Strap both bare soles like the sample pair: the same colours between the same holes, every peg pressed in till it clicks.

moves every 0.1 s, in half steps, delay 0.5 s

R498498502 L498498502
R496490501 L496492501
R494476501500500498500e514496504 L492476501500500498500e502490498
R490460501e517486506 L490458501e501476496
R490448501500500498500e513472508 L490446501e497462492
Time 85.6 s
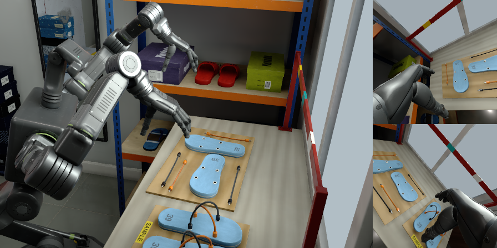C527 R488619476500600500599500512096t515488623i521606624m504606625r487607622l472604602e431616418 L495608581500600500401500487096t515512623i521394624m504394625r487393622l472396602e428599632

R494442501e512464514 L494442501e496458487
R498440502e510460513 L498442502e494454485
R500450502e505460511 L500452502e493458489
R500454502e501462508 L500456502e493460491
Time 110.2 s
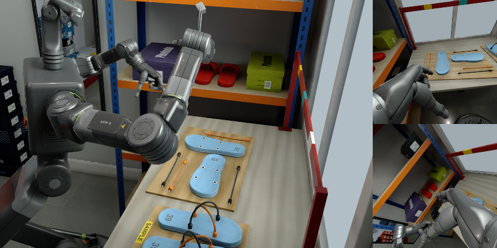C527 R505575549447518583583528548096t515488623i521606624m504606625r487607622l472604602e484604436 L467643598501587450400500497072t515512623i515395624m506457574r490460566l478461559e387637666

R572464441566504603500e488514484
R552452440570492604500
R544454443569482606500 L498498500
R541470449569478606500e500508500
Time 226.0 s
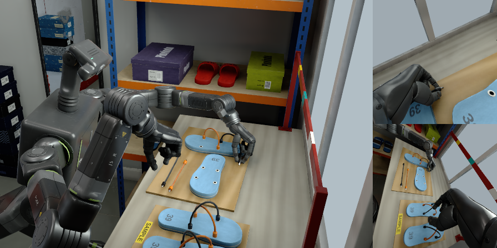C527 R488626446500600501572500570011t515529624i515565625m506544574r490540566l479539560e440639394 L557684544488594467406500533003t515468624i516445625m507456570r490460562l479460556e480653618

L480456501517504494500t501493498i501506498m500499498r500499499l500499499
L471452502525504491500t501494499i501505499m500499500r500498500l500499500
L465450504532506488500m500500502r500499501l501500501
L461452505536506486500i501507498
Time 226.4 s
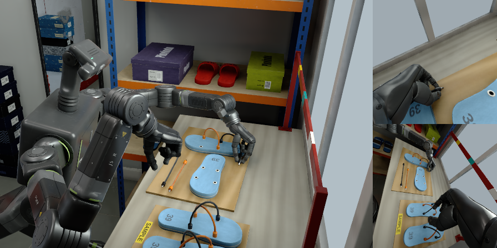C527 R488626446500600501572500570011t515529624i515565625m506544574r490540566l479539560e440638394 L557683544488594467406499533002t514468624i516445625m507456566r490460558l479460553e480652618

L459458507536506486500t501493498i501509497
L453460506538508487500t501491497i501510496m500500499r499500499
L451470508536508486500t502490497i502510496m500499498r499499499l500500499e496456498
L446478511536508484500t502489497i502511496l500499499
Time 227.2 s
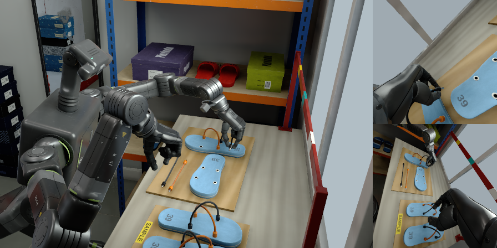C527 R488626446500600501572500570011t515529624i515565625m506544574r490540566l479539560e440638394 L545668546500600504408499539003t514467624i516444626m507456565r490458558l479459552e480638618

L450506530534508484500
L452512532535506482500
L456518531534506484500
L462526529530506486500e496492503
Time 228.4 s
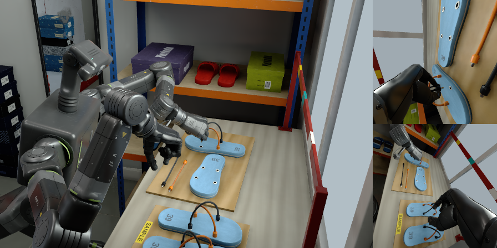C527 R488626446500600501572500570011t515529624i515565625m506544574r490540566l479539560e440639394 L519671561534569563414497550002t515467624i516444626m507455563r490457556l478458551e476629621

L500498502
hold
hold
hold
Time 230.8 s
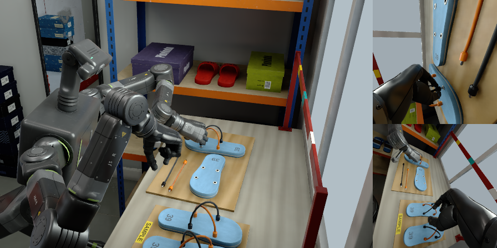C527 R488626446500600501572499570011t515529624i515565625m506544574r490540566l479539560e439638393 L519676562537568563414499551003t514468625i516444626m507455566r490458559l479460553e476632623

Lt503483494i503519492r500500499l500500499
L498506504498500498500t504481493i503521491
Lt505479492i505523489
L498504504
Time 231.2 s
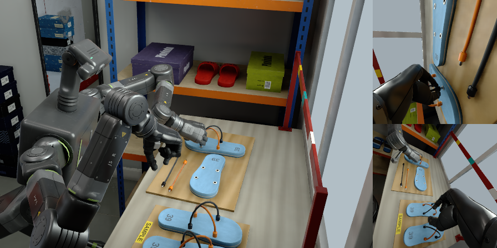C527 R488626446500600501572499570011t515529624i515565625m506544574r490540566l479539560e439638393 L519677562538568563414501550002t514466624i516443626m507455565r490457557l478459552e476632622

hold
Li504522490
hold
hold
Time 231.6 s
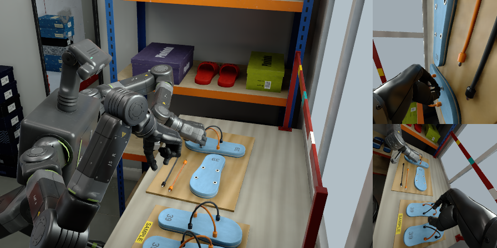C527 R488626446500600501572499570011t515529624i515565625m506544574r490540566l479539560e439638393 L519677562540567562414505550001t513465624i517444626m507455563r490457556l478459551e476633623

L498506504498500500500
L496508503498500498500
hold
Lt507481493
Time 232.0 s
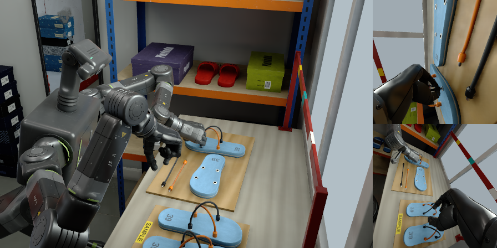C527 R488626446500600501572499570011t515529624i515565625m506544574r490540566l479539560e439638393 L519677562540567562414505550000t513465624i517444626m507455563r490457556l478459551e476633623

hold
hold
L497502506t507484494i502520491
L497500506501500504500t506488497i501514495
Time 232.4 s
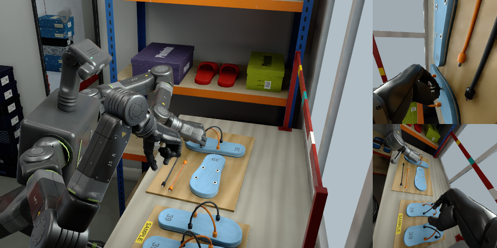C527 R488626446500600501572499570011t515529624i515565625m506544574r490540566l479539560e439638393 L519678562541567562414507550000t512464623i517443626m507455563r490457556l478459551e476633623

L498500504t501496499i499506498
Lt499501500i497500500
Lt499501500i499499500
L498500504t500502500i499499500
Lt500502500i499498499
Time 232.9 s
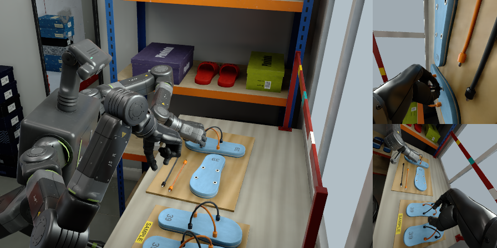C527 R488626446500600501572499570011t515529624i515565625m506544574r490540566l479539560e439638393 L519677562541567562414507551000t514464623i522443626m507455563r490457556l478459551e476633623

Lt501504500i500497499
Lt500503500
Lt501501500i500496500m500501502r500501502l500501501
Lt502500500i499498500m500501506l500501503
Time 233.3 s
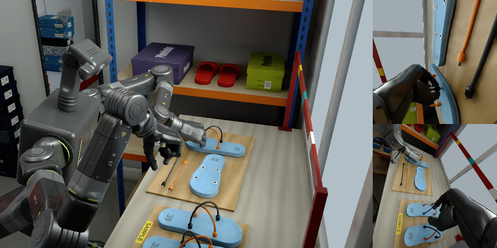C527 R488626446500600501572499570011t515529624i515565625m506544574r490540566l479539560e439638393 L519678562540567562414505551003t512466624i518441626m507455563r490457556l478459551e476633623

L498496502i498499500r500502506
L498488504500500502500m499500506r500500504l501501505
L499480504501500504500m499500502r500501503
L499478504m500500502r500500502l500500503
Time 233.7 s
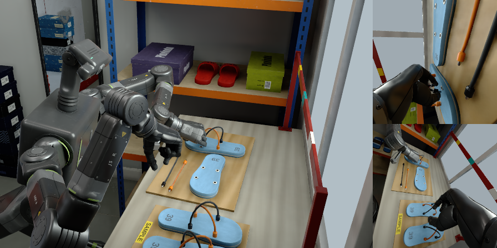C527 R488626446500600501572499570011t515529624i515565625m506544574r490540566l479539560e439638393 L519678562540567562414505550008t512470624i517438625m507455563r490457556l478459551e476633623

L500482502502500502500m500500502r500500502l500500502
L500488502502500502500t501500501r500500502
Lm500500502r500500502
Lm500500502l501500501
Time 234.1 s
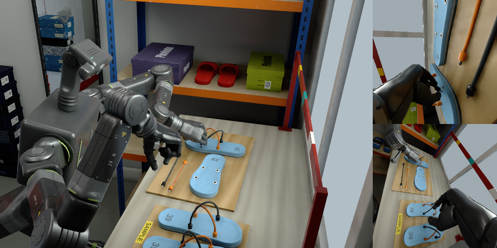C527 R488626446500600501572499570011t515529624i515565625m506544574r490540566l479539560e439638393 L518676563539568562414504551009t514470624i515436625m506457570r490459562l478460556e476633623

Lt500497500i500503500r500501501
Lt500494500i500505500
Lt500494500i500505500
Lt500494500i501505500
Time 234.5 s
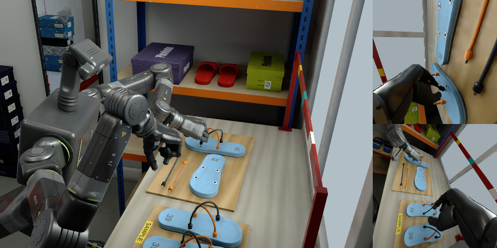C527 R488626446500600501572499570011t515529624i515565625m506544574r490540566l479539560e439638393 L519673563538568563414501551009t515470624i515436625m506457572r490459564l478460558e475631623

Lt500494500i501505500
Lt500494500i501505500
Lt500493500i500506500
L498500502t500493499i500506499
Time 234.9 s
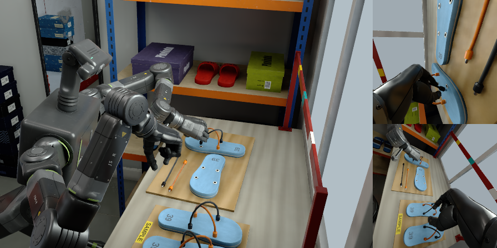C527 R488626446500600501572500570011t515529624i515565625m506544574r490540566l479539560e439638393 L519673563538568563414501551003t515466625i515440626m506457574r490460566l479460559e475631623

L500502502502500502500t501492499i501508498
Lt501493498
Lt502488496i502513496m500500498r500499498l500500499
Lt502483494i503518494m500500497r500500497l500500497
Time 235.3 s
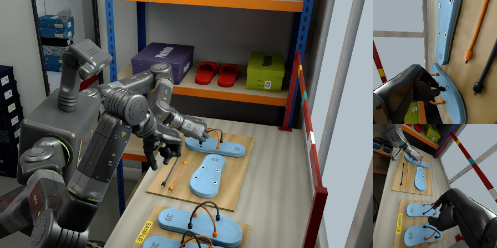C527 R488626446500600501572499570011t515529624i515565625m506544574r490540566l479539560e439638393 L519673563538568563414501551000t514461625i516444626m506457574r490460566l479460559e475631623

Lm500500497r500500497
Lm500500497r500500497l501500498
Lm500500497r500500497l501499498
Lm500500497r500500497l500500498
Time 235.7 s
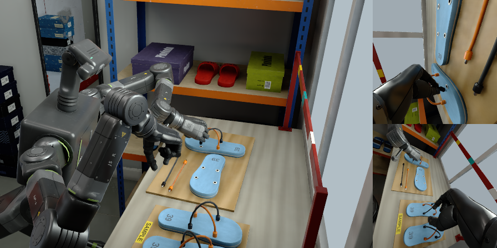C527 R488626446500600501572499570011t515529624i515565625m506544574r490540566l479539560e439638393 L519673563537567564414500551000t514459626i516445626m506457574r490460566l479460559e476631623

Lt502485495i502513495r500500499l500500499
Lt502495498i501503498m500500502r500500502l501500501
Lt501507499i499493500m500500506r500500504l500500503
Lt501509498i498488500m500500506r500501503l500500503
Lt502510498i499488498r500500502l500500503
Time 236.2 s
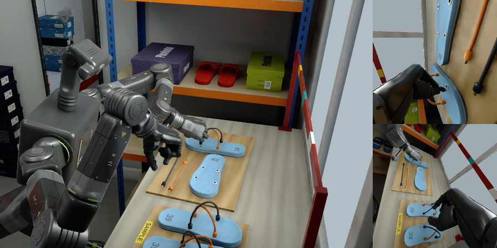C527 R488626446500600501572499570011t515529624i515565625m506544574r490540566l479539560e439638393 L519673563537567564414500551000t514459626i516447626m506457569r490460561l479460556e476631623

Lt500507499i499493499r499500502l500500502
Lt500502500i500498500
Ll500501501
L498496502r500499501
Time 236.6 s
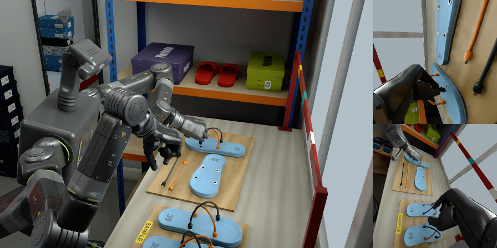C527 R488626446500600501572499570011t515529624i515565625m506544574r490540566l479539560e439638393 L519673563537567564414500551000t514462625i516446626m506457570r491460562l479460556e476631623

L498494502
L500492502
hold
hold
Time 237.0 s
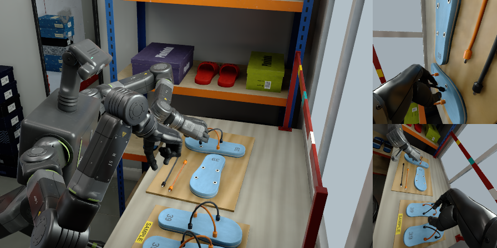C527 R488626446500600501572500570011t515529624i515565625m506544574r490540566l479539560e439638393 L519674563537568564414500551010t515471624i515436625m506457574r490460565l479460559e476631623

hold
L498498502t500496500i500504500
hold
Li500504500
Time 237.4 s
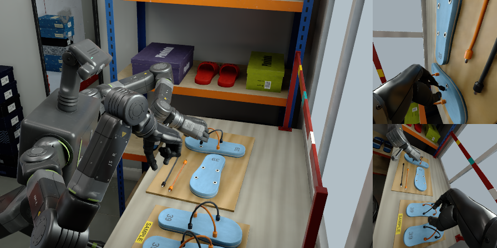C527 R488626446500600501572499570011t515529624i515565625m506544574r490540566l479539560e439638393 L519673563537567564414500551009t515470624i515436625m506457574r490460566l479461560e475631623

Lt500497500i501505500
Lt500497500
Lt500497500i501505500
Lt500497500i500505500
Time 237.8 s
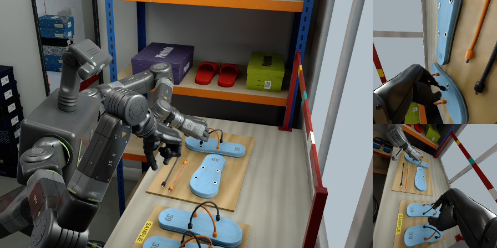C527 R488626446500600501572500570011t515529624i515565625m506544574r490540566l479539560e439638393 L519673563537567564414500551006t515468624i515438625m506457574r490460566l479461560e475631623

Lt500497500i500505500
Lt500496500i501505499
Li501506498
Lt500495500
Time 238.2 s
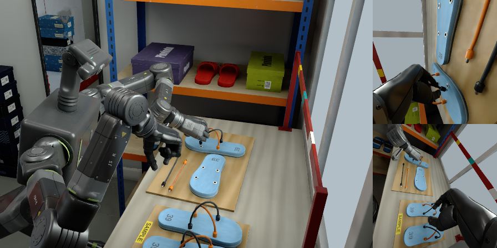C527 R488626446500600501572500570011t515529624i515565625m506544574r490540566l479539560e439638393 L519673563537567564414500551000t515464624i516443625m506457574r490460566l479461560e475631623

Lt500495500
Lt500493500
Lt501493499
Lt501494498i500503499
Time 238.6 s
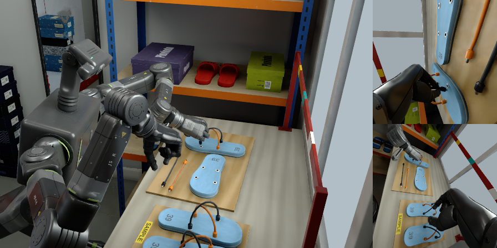C527 R488626446500600501572499570011t515529624i515565625m506544574r490540566l479539560e439638393 L519673563537567564414500551000t515462624i517448626m506457574r490460566l479461560e475631623

Lt502490496i502508497m500500498r500500498l500500498
Lt502486495i502512496m500500497r500500497l501500497
Lm500500497r500500497
Lm500500497r500500497l501499497
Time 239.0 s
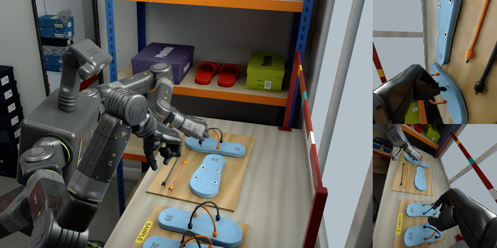C527 R488626446500600501572500570011t515529624i515565625m506544574r490540566l479539560e439638393 L519673563537567564414500551000t514460626i517448625m506457574r490460566l479461560e475631623

L498500502m500500497r500500497
Lm500500497r500500497l500500498
Lm500500497r500500497l500500498
Lm500500497l500500498
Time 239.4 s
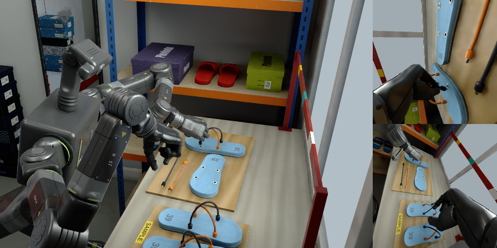C527 R488626446500600501572500570011t515529624i515565625m506544574r490540566l479539560e439638393 L519673563537567564414500551000t515458625i517449625m506457572r490460564l479461557e475631623

Lm500500497r500499497l500499498
Lm500500497l500499498
Lm500499498
Lr500499499l500499499
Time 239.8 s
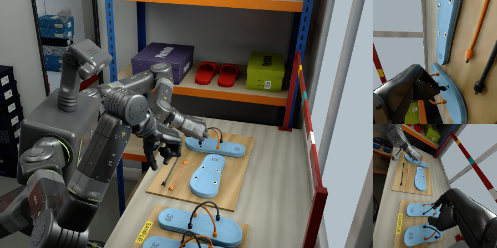C527 R488626446500600501572499570011t515529624i515565625m506544574r490540566l479539560e439638393 L519673563537567564414500551000t515459625i517449626m506457568r490460560l479460555e475631623

Lm500499499
Lt501493497i501506498m500500502r500500501l500500501
Lt501503499i500496500m500500506r500501504l501502505
Lt500510500i498488500m500499508r500501508
Lt500511500i498487500m500500506l500501506
Lm500500502
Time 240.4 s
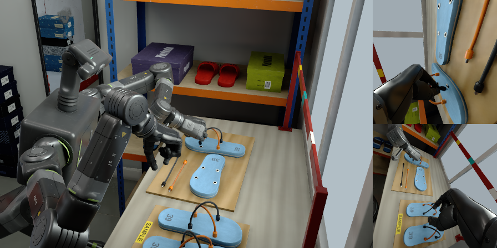C527 R488626446500600501572499570011t515529624i515565625m506544574r490540566l479539560e439638393 L519673563537567564414500551000t515459625i517449626m506456563r490459557l478459551e475631623

Lm500500502r500500502l500500502
Li500499500l501500501
hold
L498498500m500501501
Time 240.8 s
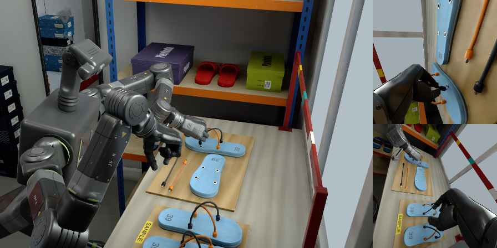C527 R488626446500600501572500570011t515529624i515565625m506544574r490540566l479539560e439638393 L519673563537567564414500551001t515465625i516442625m506455570r490460563l479461556e475631623

L496500498
Lm500501501
hold
hold
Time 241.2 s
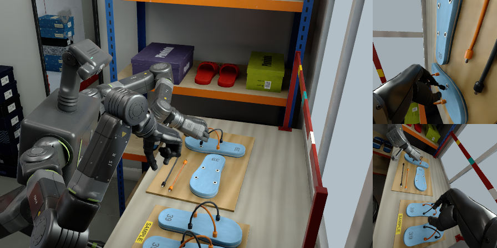C527 R488626446500600501572499570011t515529624i515565625m506544574r490540566l479539560e439638393 L519673563537567564414500551010t515470624i515436625m507455573r490460565l479461559e475631623

L498498502t500495500i500505500
hold
Lt500495500i500505500
Lt500495500i501505500
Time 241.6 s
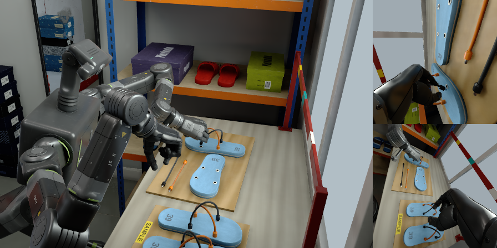C527 R488626446500600501572499570011t515529624i515565625m506544574r490540566l479539560e439638393 L519673563537567564414500551009t515470624i515436625m507456574r490460566l479461559e476631623

Lt500495500i501505500
Lt500495500i501505500
Lt500495500i500505500
Lt500495500i500506499
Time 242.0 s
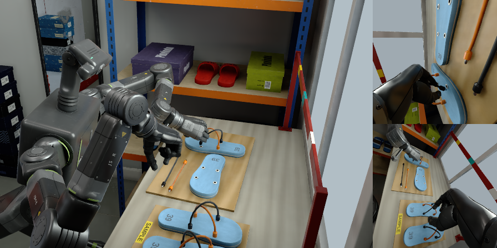C527 R488626446500600501572500570011t515529624i515565625m506544574r490540566l479539560e439638393 L519673563537567564414500551003t515466624i516440626m507456574r490460566l479461559e476631623

Lt500494500i501506499
L498500502t500493499i501506498
L498502502t501494499i501504499
Lt501490496i501508497m500500498r500500499l500500499
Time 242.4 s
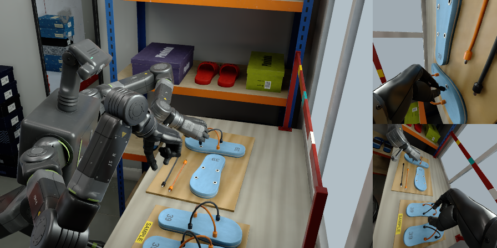C527 R488626446500600501572499570011t515529624i515565625m506544574r490540566l479539560e439638393 L519673563537567564414500551000t515461625i516446626m507456574r490460566l479461559e476631623

Lt502488496i502510497m500500497r500500497l500500497
Li502511496m500500497
Lt502492498i501506498m500500497r500500497l500500497
Lt502492497i501507498m500500497r500500497
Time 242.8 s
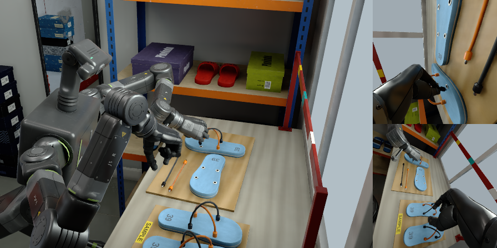C527 R488626446500600501572499570011t515529624i515565625m506544574r490540566l479539560e439638393 L518673562537567564414500551000t514460626i517448626m507456574r490460566l479461559e476631623

Lm500500497l500499498
Li501507498
Lt501496498i500501499m499500500r499500501l501500500
Lt501504499i499493500m500500504r499500503l500500502
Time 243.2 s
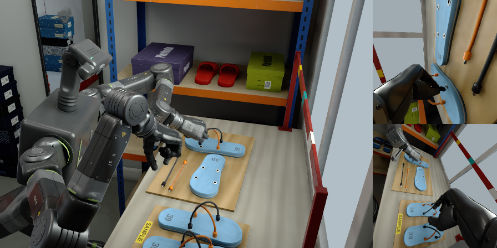C527 R488626446500600501572500570011t515529624i515565625m506544574r490540566l479539560e439638393 L518674562537567564414500551000t514459625i517449625m507456571r491460563l479461557e476631622

Lt501510499i498487500m500500506r500500504l500500503
Lt501510500m500500505r500500504l500500503
Lt500507500r500500502
Lr500500502l500500502
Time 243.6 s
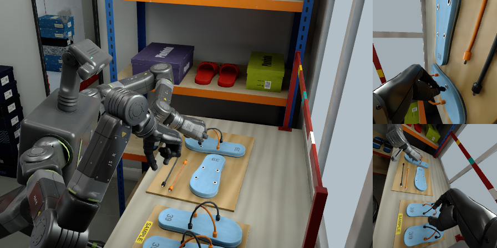C527 R488626446500600501572499570011t515529624i515565625m506544574r490540566l479539560e439638393 L518674562537567564414500551000t514460625i517450625m507456568r491460560l479460554e476631622

hold
Ll500501501
L494500497506500497500
L489502493513500492500e516490472
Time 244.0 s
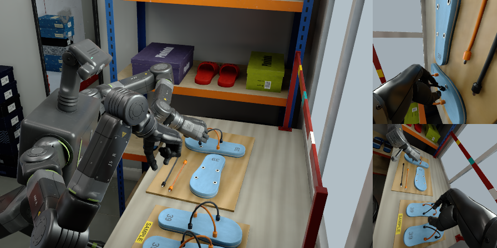C527 R488626446500600501572500570011t515529624i515565625m506544574r490540566l479539560e439638393 L518674562537567564414500551006t515468624i516438625m506456574r490460565l479460558e476631622

L487504488517500490500
L489504489517500490500
L493502493511500493500
hold
hold
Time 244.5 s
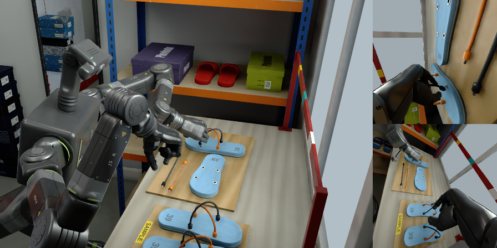C527 R488626446500600501572500570011t515529624i515565625m506544574r490540566l479539560e439638393 L518674562538566565414500550008t515470624i516437625m506456574r490460566l478461559e476631622

L500502498500490500500e508488481
L503504494498480502500e513476461
L505504491498476502500e514470453
L505502491498478500500e512474455
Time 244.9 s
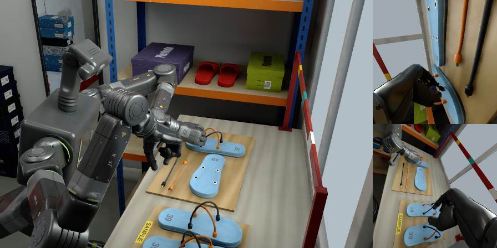C527 R488626446500600501572499570011t515529624i515565625m506544574r490540566l479539560e439638393 L517674560542556571414500551008t515470624i516437625m506456574r490460566l478461559e480630615

L502500496500486500500e508486471
L500500500
hold
hold
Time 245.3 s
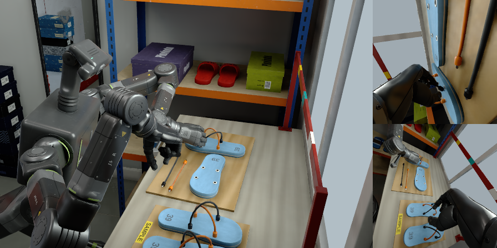C527 R488626446500600501572500570011t515529624i515565625m506544574r490540566l479539560e439638393 L517675560537557574411500545008t515470624i516437625m506456574r490460566l478461559e481627611

hold
hold
hold
L500502498e501496492
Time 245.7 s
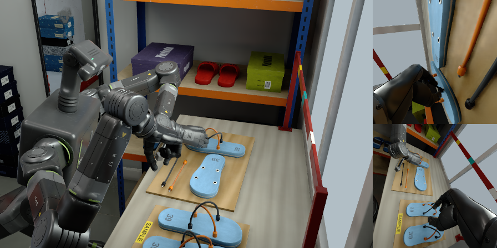C527 R488626446500600501572500570011t515529624i515565625m506544574r490540566l479539560e439638393 L517676558528557577406499535008t515470624i516437625m506456574r490460566l478461559e483624605

L502504496e501492490
Le501494494
hold
hold
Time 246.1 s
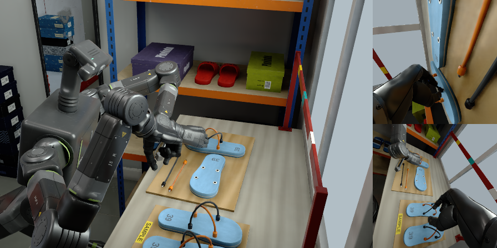C527 R488626446500600501572499570011t515529624i515565625m506544574r490540566l479539560e439638393 L517676558529557577406500535008t515470624i516437625m506456574r490460566l478461559e483624605

L500502498e501494494
L502504496t500498500i500502500e500486486
Lt500496500i500504500e499488490
Li500504500
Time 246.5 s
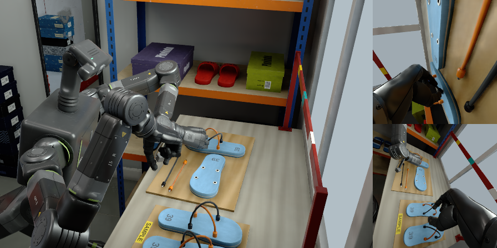C527 R488626446500600501572499570011t515529624i515565625m506544574r490540566l479539560e439638393 L518677558529557577406499535008t515470624i516437625m506456574r490460566l478461559e483623604

Lt500497500i500505500
Lt500497500i501505500
L498498502t500497500i501505500
Lt500497500i501505500
